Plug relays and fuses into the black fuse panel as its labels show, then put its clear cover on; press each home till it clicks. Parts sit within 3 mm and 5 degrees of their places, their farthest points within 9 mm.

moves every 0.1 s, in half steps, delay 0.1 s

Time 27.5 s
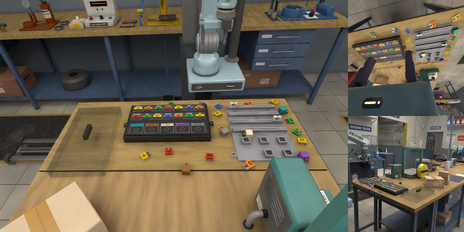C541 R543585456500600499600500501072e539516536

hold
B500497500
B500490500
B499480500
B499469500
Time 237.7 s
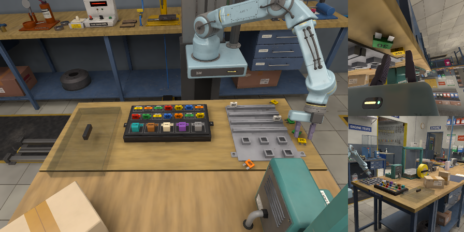C541 R618650386489588454597499476035e599555470

R498508496
hold
hold
R500500500500500500482
hold
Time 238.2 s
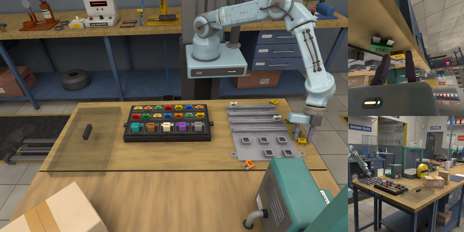C541 R617652385489588454597499476035e599557469

hold
hold
hold
hold
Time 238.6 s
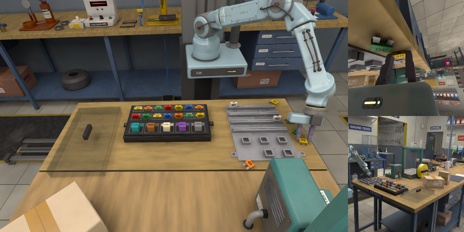C541 R617652385489588454597499476026e599557469

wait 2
R500486500
R498472500500502500500
R486464503497508494500
R467464507495516487500
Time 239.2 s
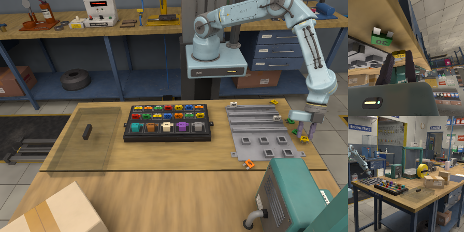C541 R616647386490588453596497473026e598553470

R440468512494522481500
R420474516492524477500
R412480519493526475500
R414482519495526475500
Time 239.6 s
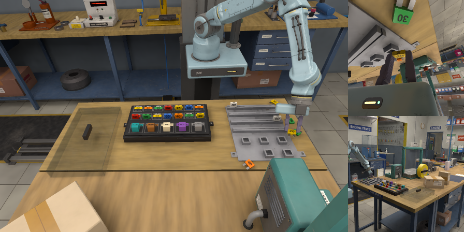C541 R600641389495586450588480457026e590540472

R412482519495528475500
R412482519493528475500
R412482519493526475500
R412482517495526475500
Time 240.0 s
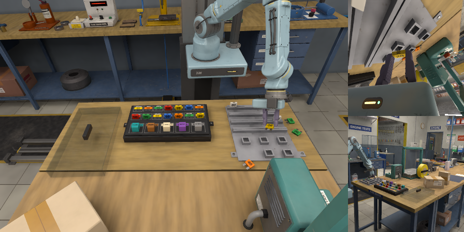C541 R581637393501584446572461442026e576530471

R412482517495526475500
R412484519495526475500
R412484519495526475500
R412484517493526475500
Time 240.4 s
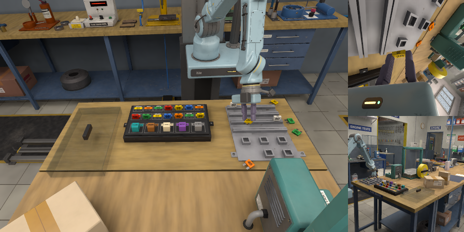C541 R561633397505581441550447431026e556523470

R412484519493528475500e407480506
R412484519493528475500e408482510
R414486517493526475500e406486512
R410484517493526475500
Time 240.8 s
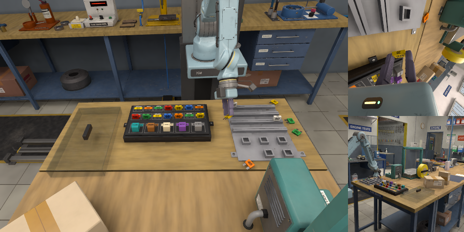C541 R541629401507576435523436427026e535519472

R412486519493526475500
R412486519493528475500
R410490517490526477500
R412494517490526477500
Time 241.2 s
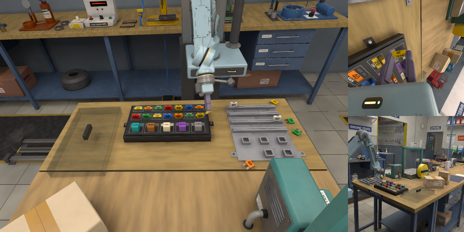C541 R521626405507570429496429429026e515518478

R412496519489526475500e419510526
R410498519489526475500e418512530
R412500519488526477500
R410500519488526477500
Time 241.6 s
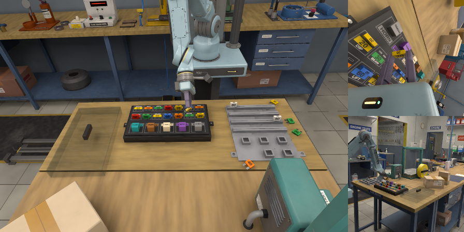C541 R502626409504563423469427439026e497521484

R412500519487524474500
R410502519487524474500
R412504517487524474500
R418506515484522476500e427536543
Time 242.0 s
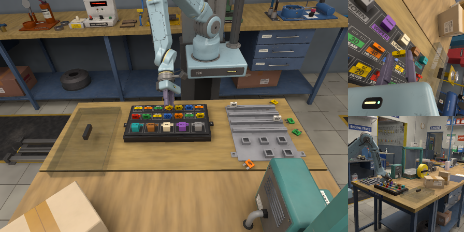C541 R482626413501555416445430454026e478526494

R432518515486518478500e437542529
R457528510490518477500
R481520504493532451500
R494506501496546421500
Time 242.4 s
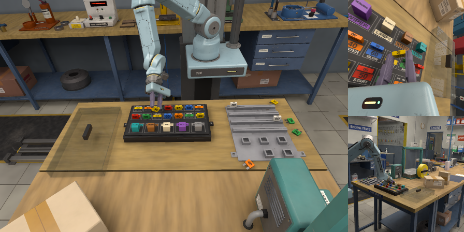C541 R471630415497548412422445472026e466535500

R500500502498550409500
R502504498497546415500e438556554
R500524498498530445500e442568538
R498538502e458564516
